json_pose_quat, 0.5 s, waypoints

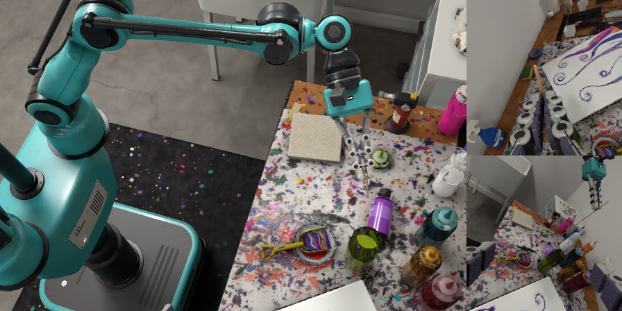R 563 -212 423, 23 90 -38, 91 -6 41, 116. L 774 128 444, 44 -72 -54, -89 -39 -21, 3. Camera 733 -314 1289, -21 42 -88, 95 31 -8
{"right": {"position": [0.563, -0.212, 0.423], "rotation": [0.235, -0.522, -0.645, -0.507], "gripper": 0.116}, "left": {"position": [0.774, 0.128, 0.444], "rotation": [0.180, 0.705, -0.521, 0.447], "gripper": 0.003}}

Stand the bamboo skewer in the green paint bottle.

{"right": {"position": [0.563, -0.213, 0.423]}, "left": {"position": [0.827, 0.101, 0.458], "rotation": [0.226, 0.761, -0.369, 0.484], "gripper": 0.000}}
